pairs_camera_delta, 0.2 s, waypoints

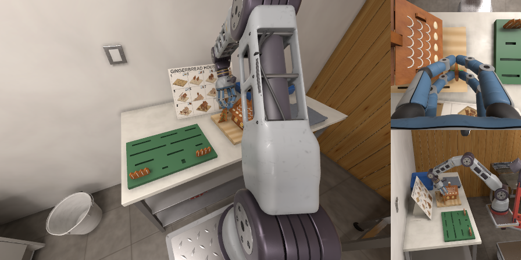R 173 -131 700, 21 94 28, -91 30 -30, 0, tips 19 -6 146, 18 7 146, -18 11 147, -18 -9 147. Base. Camera 531, 0 -72 -69

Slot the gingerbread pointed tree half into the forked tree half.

position x=+0 y=+11 z=+10 rotation rx=+0.0 ry=-0.4 rz=+0.4 thumb thumb_x=+0 thumb_y=+2 thumb_z=-1 index index_x=+0 index_y=-4 index_z=-1 middle middle_x=+0 middle_y=-7 middle_z=-3 ring ring_x=+0 ring_y=+7 ring_z=-3
